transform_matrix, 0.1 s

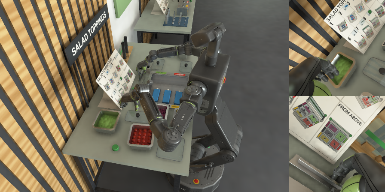R 624 -233 860, 1 1 -100, 96 26 2, 14, tips 15 32 125, 23 60 125, 6 62 125, -10 40 66, -22 39 59. L 373 336 1090, 0 0 -100, -99 15 0, 64, tips 15 -7 124, 21 -86 125, 4 -86 125, -13 -86 121, -27 -88 109. Base. Camera -157 1074 2019, 37 -63 -68, -88 -46 -5
right matrix: -0.263 0.965 0.014 0.624 0.965 0.263 0.005 -0.233 0.002 0.015 -1.000 0.860; gripper: 0.014; thumb: 0.015 0.032 0.125; index: 0.023 0.060 0.125; middle: 0.006 0.062 0.125; ring: -0.010 0.040 0.066; little: -0.022 0.039 0.059
left matrix: -0.145 -0.989 -0.001 0.373 -0.989 0.145 0.001 0.336 -0.001 0.001 -1.000 1.090; gripper: 0.064; thumb: 0.015 -0.007 0.124; index: 0.021 -0.086 0.125; middle: 0.004 -0.086 0.125; ring: -0.013 -0.086 0.121; little: -0.027 -0.088 0.109
base: 0.000 0.000 0.000

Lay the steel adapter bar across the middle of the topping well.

right matrix: -0.263 0.965 0.009 0.623 0.965 0.263 0.004 -0.234 0.001 0.010 -1.000 0.858; gripper: 0.005; thumb: 0.015 0.038 0.125; index: 0.023 0.056 0.125; middle: 0.006 0.057 0.125; little: -0.021 0.039 0.059
left matrix: -0.146 -0.989 -0.002 0.374 -0.989 0.146 0.001 0.336 -0.001 0.002 -1.000 1.089; thumb: 0.015 -0.008 0.124; middle: 0.004 -0.087 0.125
base: 0.000 0.000 0.001
